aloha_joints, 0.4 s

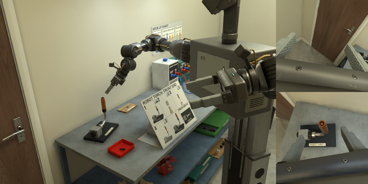R joints 97 88 -100 124 -70 -38 -28, 451 -585 1136, 54 -35 -76, -54 -84 0, 80. L joints 53 94 -15 141 -44 -4 -56, 457 349 1438, 86 -45 -25, -46 -89 2, 110. Torso joints 894. Camera 794 858 1688, -32 -87 -37, -93 37 -6
[0.927, 1.646, -0.265, 2.461, -0.763, -0.075, -0.981, 1.00, 1.691, 1.537, -1.741, 2.157, -1.218, -0.666, -0.486, 0.73, 0.894]

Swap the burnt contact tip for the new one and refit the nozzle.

[0.927, 1.648, -0.267, 2.461, -0.761, -0.074, -0.981, 1.00, 1.698, 1.533, -1.733, 2.163, -1.246, -0.659, -0.467, 0.73, 0.894]
